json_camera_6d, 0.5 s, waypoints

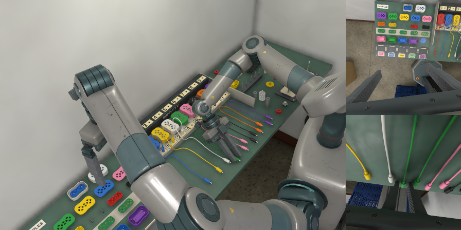R 270 178 1569, 58 80 14, 66 -56 50, 24. L -147 119 948, 7 71 70, 48 -64 60, 128. Base. Camera 1264, -7 -71 -70
{"right": {"position": [0.270, 0.178, 1.569], "rotation": [-0.478, 0.197, 0.856, 0.662, -0.560, 0.499], "gripper": 0.024}, "left": {"position": [-0.147, 0.119, 0.948], "rotation": [-0.875, -0.296, 0.382, 0.479, -0.640, 0.600], "gripper": 0.128}, "base": [0.000, 0.000, 0.000]}

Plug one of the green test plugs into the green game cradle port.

{"right": {"position": [0.269, 0.180, 1.570], "rotation": [-0.481, 0.192, 0.855, 0.661, -0.561, 0.498], "gripper": 0.000}, "left": {"position": [-0.147, 0.120, 0.949], "rotation": [-0.875, -0.296, 0.383, 0.479, -0.640, 0.601], "gripper": 0.128}, "base": [0.000, 0.000, 0.000]}
